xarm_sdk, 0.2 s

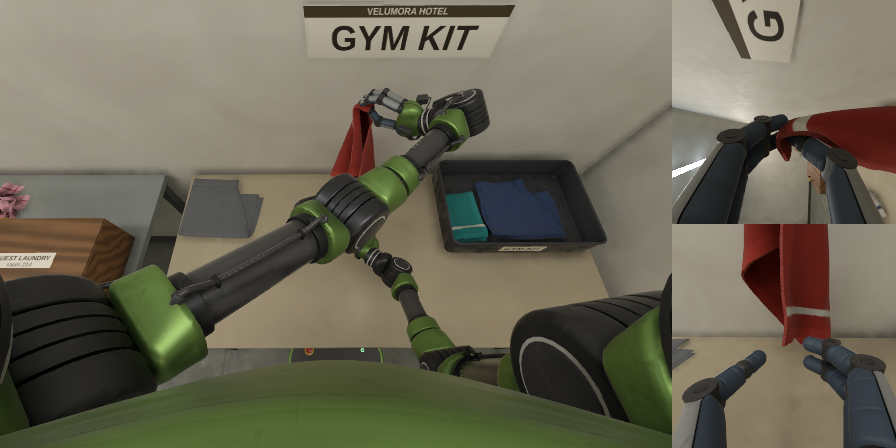R 540 -75 157, 97 18 -17, 18 -98 0, 40, tips 0 -28 144, 12 29 146, -12 28 146. L 667 -79 530, 51 86 0, 0 0 -100, 0, tips 0 6 145, 12 -4 146, -12 -5 147. Base. Head 0 64. Camera 96 -2 1028, 44 0 -90, 0 -100 0
right.set_servo_cartesian([540.2, -74.7, 156.6, -179.9, -80.3, 10.2])
right.set_gripper_position(267)
right.move_thumb(0.0, -28.1, 144.4)
right.move_index(11.5, 28.6, 145.8)
right.move_middle(-11.5, 28.5, 145.9)
left.set_servo_cartesian([666.7, -79.0, 529.6, -90.0, 0.1, -30.4])
left.set_gripper_position(0)
left.move_thumb(0.0, 6.4, 144.8)
left.move_index(11.5, -4.2, 146.3)
left.move_middle(-11.5, -5.0, 147.4)
base.move(0.0, 0.0, 0.0)
head.move(-0.1, 64.0)

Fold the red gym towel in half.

right.set_servo_cartesian([552.8, -67.7, 158.2, -179.8, -80.3, 8.1])
right.set_gripper_position(309)
right.move_thumb(0.0, -32.2, 145.1)
right.move_index(11.5, 31.2, 146.9)
right.move_middle(-11.5, 31.5, 146.5)
left.set_servo_cartesian([666.3, -79.1, 529.8, -90.0, 0.1, -30.4])
left.set_gripper_position(1)
left.move_thumb(0.0, -24.1, 125.1)
left.move_index(11.5, 20.1, 132.2)
left.move_middle(-11.5, 21.9, 132.0)
